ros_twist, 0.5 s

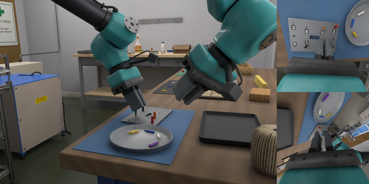R 704 -113 105, -12 67 -73, -79 38 48, 14. L 757 55 41, 6 -49 -87, -99 -13 0, 4. Camera 249 -349 224, 77 60 -22, 62 -79 -2

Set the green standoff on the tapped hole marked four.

right_twist: {linear: {x: 0.000, y: 0.000, z: 0.000}, angular: {x: 0.00, y: 0.00, z: 0.00}}
right_gripper: {position: 0.014}
left_twist: {linear: {x: -0.007, y: 0.001, z: 0.003}, angular: {x: -0.01, y: -0.01, z: -0.93}}
left_gripper: {position: 0.000}
